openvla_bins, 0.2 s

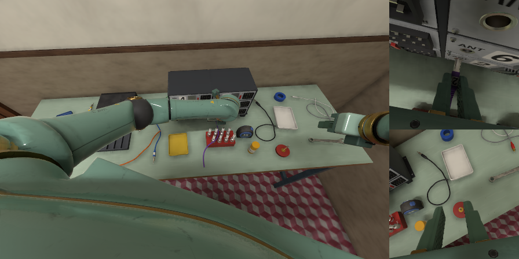R 401 -10 435, 12 -5 99, 97 20 -11, 28. L 104 -54 706, -4 9 100, 100 -7 4, 10. Base. Camera 1432, 0 -52 -86

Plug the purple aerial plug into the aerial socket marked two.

128 128 128 128 128 128 65 127 125 130 132 129 129 0 128 128 128
